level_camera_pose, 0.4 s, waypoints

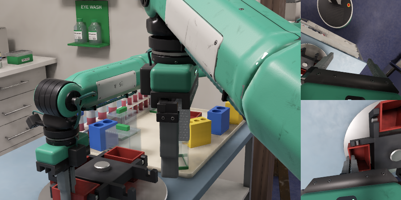R -178 426 767, 1 100 0, 48 -1 88, 4. L 32 221 519, 0 100 0, -20 0 -98, 110. Base. Camera 1354, -1 28 96, 100 2 0
R456606442501600500548499588004 L508555380500600500480500402110 B500500500

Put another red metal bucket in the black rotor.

R456606442501600501548499588015
